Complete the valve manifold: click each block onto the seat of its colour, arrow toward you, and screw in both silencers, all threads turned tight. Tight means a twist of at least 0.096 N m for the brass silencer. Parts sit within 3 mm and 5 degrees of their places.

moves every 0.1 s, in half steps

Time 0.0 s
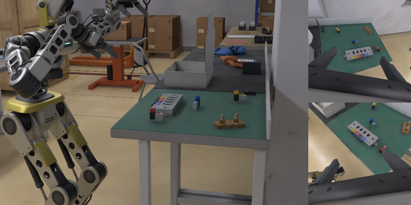C516 R452574673561567543566488426110e388583602 L480539753562558447436499423110e441553837

L500500500500500500472
L513512498
L532530494
L555550489
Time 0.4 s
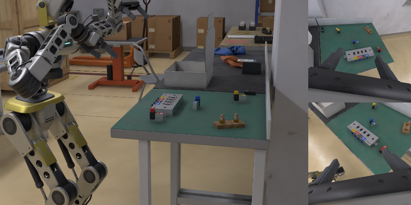C516 R451574673561567543566488426110e388583602 L485543752562558447436500423082e444556836

L571564485
L578572480
L581576477
L580576475
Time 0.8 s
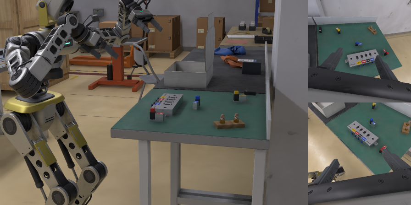C516 R452574673561567543566488426110e388583602 L499556748562558447436499424082e452570831

L580578475502498501500e511514491
L577580472505494507500e534528474
L574578469508490509500
L571578461509486514500
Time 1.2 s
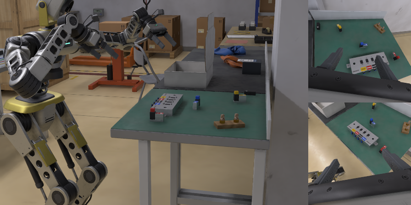C516 R452574673561567543566488426110e388583602 L518575741561563453439499421082e459578825

L568580456514484517500
L562582450514484520500
L556582442514482520500
L548580436514482520500
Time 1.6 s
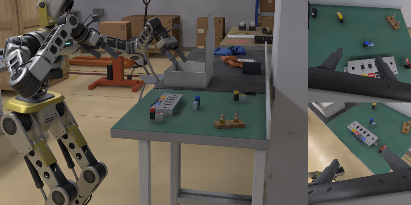C516 R452574673561567543566488426110e388583602 L530593729556576467449500414082e472588806

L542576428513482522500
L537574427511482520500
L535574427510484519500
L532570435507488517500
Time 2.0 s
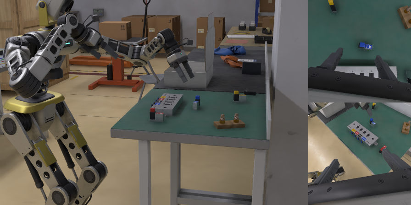C516 R452574673561567543566488426110e388583602 L538609713546586480459500409082e480591784

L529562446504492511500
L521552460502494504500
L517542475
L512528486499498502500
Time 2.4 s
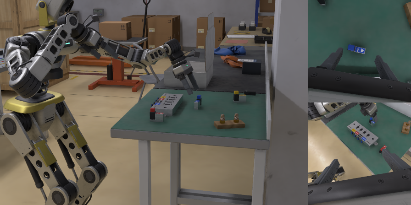C516 R452574673561567543566488426110e388583602 L542620706544588483463501407082e480593773

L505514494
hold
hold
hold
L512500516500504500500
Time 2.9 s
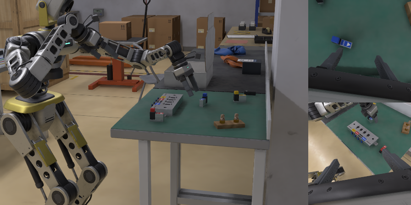C516 R452574673561567543566488426110e388583602 L542621705543588483463500407082e480594772

L526500534500508500500
L534498543501510498500
L531498540498512499500
L528498535498510499500
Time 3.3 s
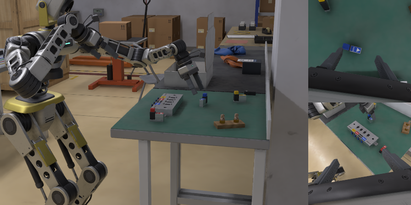C516 R452574673561567543566488426110e388583602 L548620713542588479456500410082e481592777

L522500527500506500500
L512500513
hold
hold
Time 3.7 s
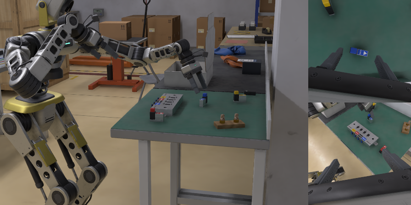C516 R452574673561567543566488426110e388583602 L551620716542588478454500411082e481591779

hold
L503522497
L508544494
L511554494
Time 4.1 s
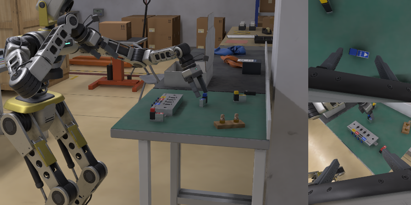C516 R452574673561567543566488426110e388583602 L552626716542588478454500411082e480593778

L510548495
L508538497500502500500
L505530497
L503520497500500500500
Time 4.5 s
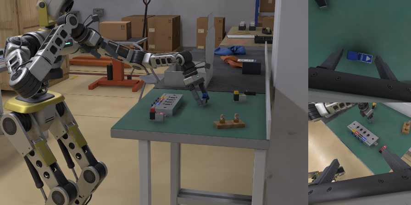C516 R452574673561567543566488426110e388583602 L554634715541588478453500412082e479595776

L503512500
hold
hold
L500500500500500500460
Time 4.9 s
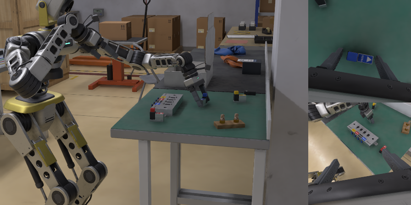C516 R452574673561567543566488426110e388583602 L554635715542588478453500412082e479596776

L500500500500500500460
L500500500500500500460
L500500500500500500490
L500500500500500500490
L500500500500500500490
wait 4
L500472500
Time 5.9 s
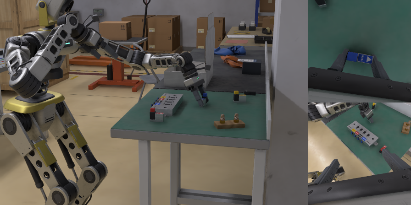C516 R452574673561567543566488426110e388583602 L554635715542588478453500412056e479596776

L497444497500502500500
L487424491500510500500
L473424485500522500500
L466438481500532500500
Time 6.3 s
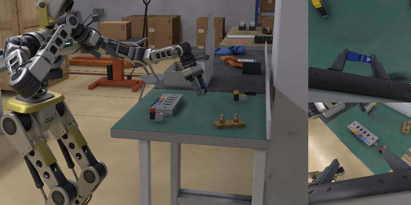C516 R452574673561567543566488426110e388583602 L552623714540588476449500414056e481591777

L463460481500536500500
L463478481500540500500
L463486481500540500500e498504506
L462490480499540502500
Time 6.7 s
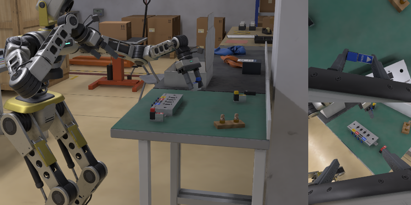C516 R452574673561567543566488426110e388583602 L544615709532588465425501434056e481590780

L460492479499540502500
L460494481500540500500
L460496481500538500500
L459498480502538501500
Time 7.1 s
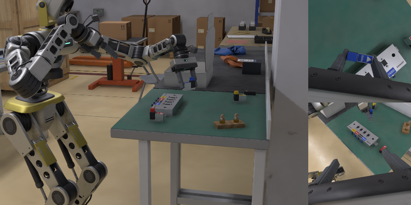C516 R452574673561567543566488426110e388583602 L535614705520588457409500458056e481590780

L459500480502540501500
L460500481500540500500
L460502481500540500500
L460504481500540500500
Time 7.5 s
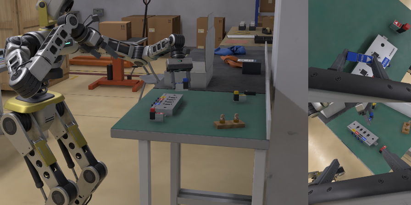C516 R452574673561567543566488426110e388583602 L526614701506589454401500487056e481591779

L459504483500538500500
L456506483499538502500
L456510480499536502500
L456518480500528500500
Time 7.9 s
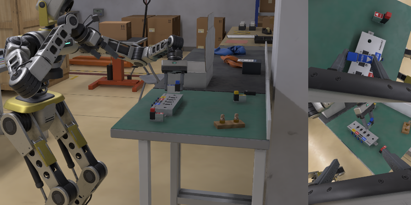C516 R452574673561567543566488426110e388583602 L518615698494588453401500512056e481591777

L459528483500520500500
L475532489500512500500
L490530496
L500518500
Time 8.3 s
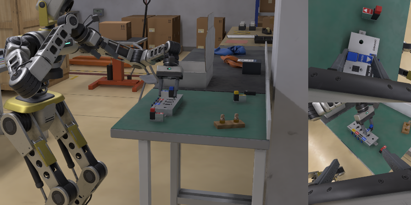C516 R452574673561567543566488426110e388583602 L512621695488588455403500525056e479595777

hold
hold
hold
L499506502
L499514502
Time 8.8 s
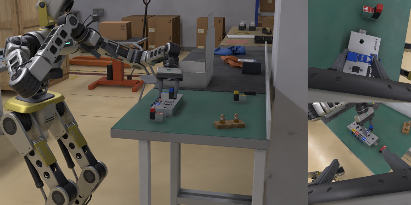C516 R452574673561567543566488426110e388583602 L511623695488588455403500525056e479595777

L499518502
L500516500
L500516500
L500518500
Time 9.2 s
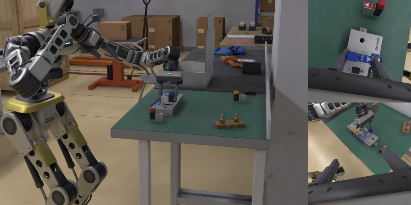C516 R452574673561567543566488426110e388583602 L511626695489588455403500525056e478597778

L500518500
L499522502
L499528502
L500530500
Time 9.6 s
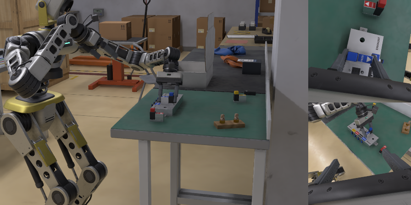C516 R451574673561566543566488426110e388583602 L511628695489588454403501525056e478597778

L500530500
hold
L500522500
L500514500
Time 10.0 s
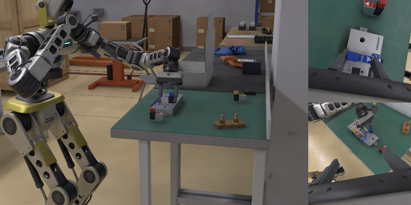C516 R451574673561567543566488426110e388583602 L511628695489588454403500525056e478597778

L500504500
L500496500
hold
L500494500
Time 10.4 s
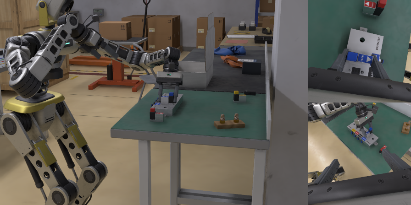C516 R452574673561567543566488426110e388583602 L511628695489588454403500525056e478597778

Le500502494
hold
hold
L500498500500500500500
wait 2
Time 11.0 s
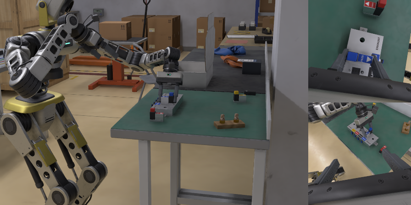C516 R452574673561567543566488426110e388583602 L511628695489588454403500525056e478598778

hold
L500500500
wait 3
L500500500500500500510
L500500500500500500508
hold
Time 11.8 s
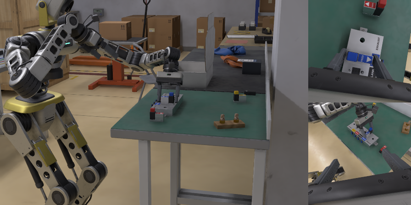C516 R452574673561567543566488426110e388583602 L511627695489588454403500525064e478598778

hold
hold
hold
L497472497502500501500
L495444488502500501518
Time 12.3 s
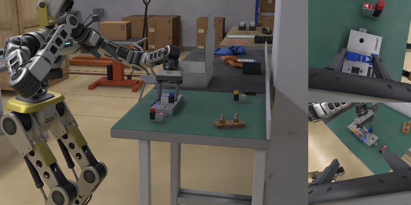C516 R452574673561567543566488426110e388583602 L511623695488588454403500525064e478597777

L487436457500498500500
L474450427503496500500
L467472407503494500500
L466490402503494500500
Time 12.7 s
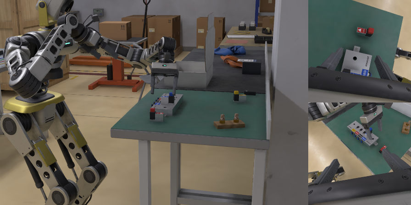C516 R452574673561567543566488426110e388583602 L505615679490589455402499521082e481592766

L470506410503494500500
L475514425
L482522447500496500500
L489524467
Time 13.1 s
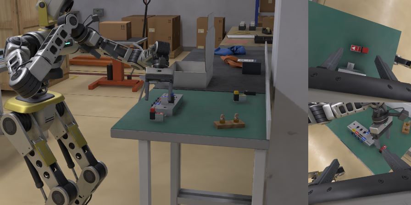C516 R452574673561567543566488426110e388583602 L501617665491589456402499519082e480591753

L495518485
hold
hold
hold
L501524496498502499500
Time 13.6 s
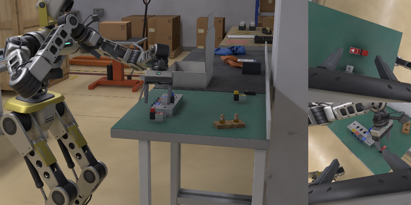C516 R452574673561567543566488426110e388583602 L500620663491589456402499518082e479592751

L501546490
L498554487
L498548487498500499500
L499540492
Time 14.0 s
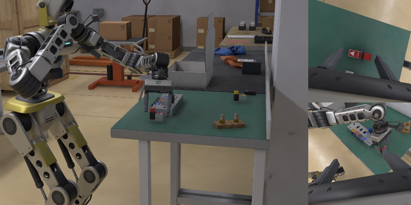C516 R452574673561567543566488426110e388583602 L500630661491589455402500519082e477595751

L500530494
L500518494e491512492
L498512496
hold
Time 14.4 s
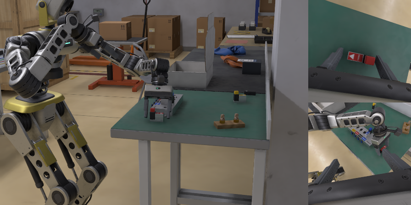C516 R452574673561567543566488426110e388583602 L500634660491589455402500519082e475598749

hold
L500500500500500500460
L502500501500500500460
L502500501500500500460
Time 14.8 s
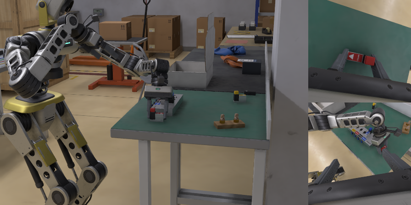C516 R452574673561567543566488426110e388583602 L499635660491589455402500519055e475598749

L500500500500500500490
L500500500500500500490
L500500500500500500490
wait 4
L502472501500498500500
L503444503500492500500
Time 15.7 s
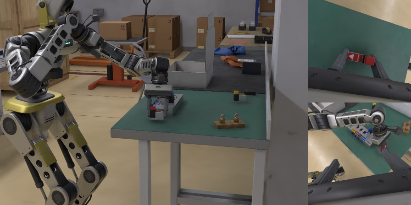C516 R452574673561567543566488426110e388583602 L500631660492589455402500518056e476597750

L505432507500480500500
L506438511500470500500
L508448512500462500500
L509458514500460500500
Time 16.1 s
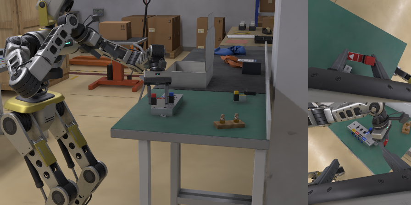C516 R452574673561567543566488426110e388583602 L501619662503589454400500495056e478593752

L508468515500460500500
L510474516500460500500
L510476516500460500500
L510478516500460500500
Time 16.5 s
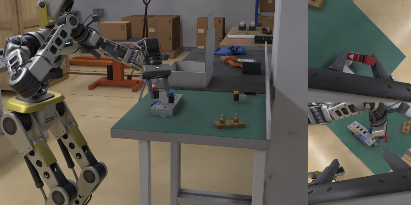C516 R452574673561567543566488426110e388583602 L503613666516589457406500466056e479592754

L508480518500460500500
L509484521500460500500
L510484522500460500500e500502497
L510484522500460500500
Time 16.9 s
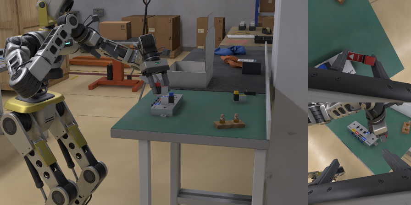C516 R452574673561567543566488426110e388583602 L506609670528589464420500439056e480592755

L509488524500460500500
L510488525500460500500
L510490525502460501500e507482504
L509490526500462500500e514468512
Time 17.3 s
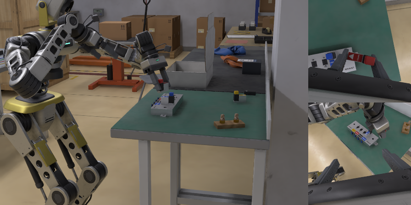C516 R452574673561567543566488426110e388583602 L508607675537589474442500419056e480590754

L509492529500462500500e515462516
L509494529500460500500e512464513
L510496528500460500500e509470505
L509496529500460500500e509468505
